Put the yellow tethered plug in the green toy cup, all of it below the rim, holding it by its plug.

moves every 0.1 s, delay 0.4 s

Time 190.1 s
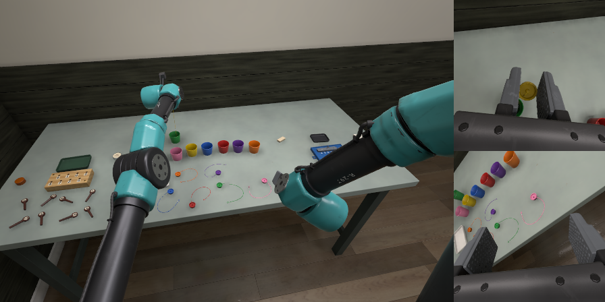C541 R548632365493555583591538482094 L436630487515556582598500482024

L501505499499500500500
L501505499
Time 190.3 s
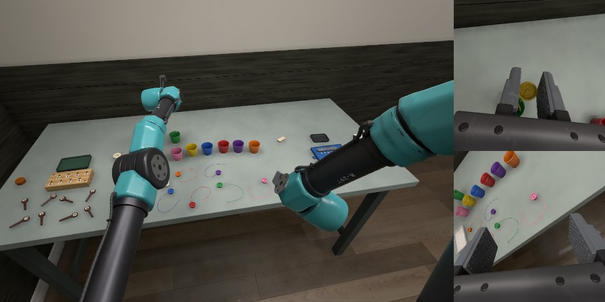C541 R548632365493555583591538482094 L436633487515556581598500482024

L501504498
L502505498
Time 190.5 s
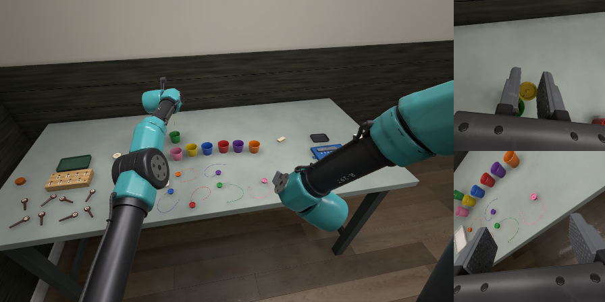C541 R548632365493555583591538482094 L436634487515556581598500482024

L502504498
L503505498499501500500
